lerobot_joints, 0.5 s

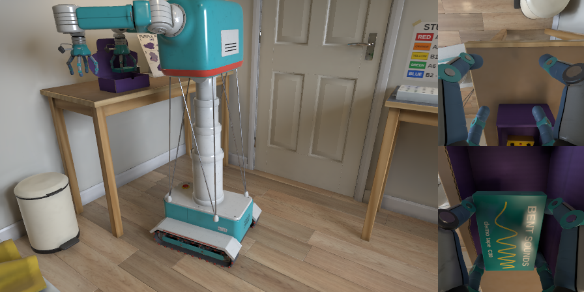R joints 83 18 -67 68 -101 93 -57, 509 -21 908, 1 -2 -100, 53 -85 2, 95, tips 0 -56 124, 53 0 124, 0 52 124, -57 0 124. L joints 78 52 -70 87 -92 88 85, 523 235 923, 1 1 -100, 83 56 1, 90, tips 0 51 123, 51 0 123, 0 -52 123, -52 0 123. Torso joints 426. Base. Camera -653 1260 1133, 39 -84 -38, -91 -42 0
{"right_j1.pos": 82.7, "right_j2.pos": 18.0, "right_j3.pos": -66.8, "right_j4.pos": 68.3, "right_j5.pos": -100.9, "right_j6.pos": 93.0, "right_j7.pos": -57.4, "right_grip.pos": 75, "right_thumb_x.pos": 0.0, "right_thumb_y.pos": -56.3, "right_thumb_z.pos": 123.6, "right_index_x.pos": 53.0, "right_index_y.pos": 0.0, "right_index_z.pos": 123.7, "right_middle_x.pos": 0.0, "right_middle_y.pos": 52.1, "right_middle_z.pos": 123.5, "right_ring_x.pos": -57.2, "right_ring_y.pos": 0.0, "right_ring_z.pos": 123.7, "left_j1.pos": 77.7, "left_j2.pos": 51.6, "left_j3.pos": -70.0, "left_j4.pos": 87.3, "left_j5.pos": -92.1, "left_j6.pos": 87.7, "left_j7.pos": 85.5, "left_grip.pos": 71, "left_thumb_x.pos": 0.0, "left_thumb_y.pos": 51.5, "left_thumb_z.pos": 123.3, "left_index_x.pos": 51.3, "left_index_y.pos": 0.0, "left_index_z.pos": 122.9, "left_middle_x.pos": 0.0, "left_middle_y.pos": -51.6, "left_middle_z.pos": 123.0, "left_ring_x.pos": -51.8, "left_ring_y.pos": 0.0, "left_ring_z.pos": 123.5, "t1.pos": 425.8, "forward.pos": 0.0, "left.pos": 0.0, "turn_left.pos": 0.0}

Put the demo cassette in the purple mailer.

{"right_j1.pos": 85.3, "right_j2.pos": 11.6, "right_j3.pos": -67.4, "right_j4.pos": 58.8, "right_j5.pos": -100.9, "right_j6.pos": 91.6, "right_j7.pos": -61.8, "right_grip.pos": 64, "right_thumb_x.pos": 0.0, "right_thumb_y.pos": -44.5, "right_thumb_z.pos": 124.2, "right_index_x.pos": 36.0, "right_index_y.pos": -2.0, "right_index_z.pos": 122.7, "right_middle_x.pos": 0.0, "right_middle_y.pos": 34.5, "right_middle_z.pos": 122.8, "right_ring_x.pos": -40.2, "right_ring_y.pos": -2.0, "right_ring_z.pos": 123.7, "left_j1.pos": 77.7, "left_j2.pos": 51.6, "left_j3.pos": -69.9, "left_j4.pos": 87.3, "left_j5.pos": -92.1, "left_j6.pos": 87.7, "left_j7.pos": 85.4, "left_grip.pos": 72, "left_thumb_x.pos": 0.0, "left_thumb_y.pos": 51.6, "left_thumb_z.pos": 123.2, "left_index_x.pos": 51.4, "left_index_y.pos": 0.0, "left_index_z.pos": 122.8, "left_middle_x.pos": 0.0, "left_middle_y.pos": -51.9, "left_middle_z.pos": 123.1, "left_ring_x.pos": -51.5, "left_ring_y.pos": 0.0, "left_ring_z.pos": 123.5, "t1.pos": 425.8, "forward.pos": -0.1, "left.pos": 0.0, "turn_left.pos": 0.0}
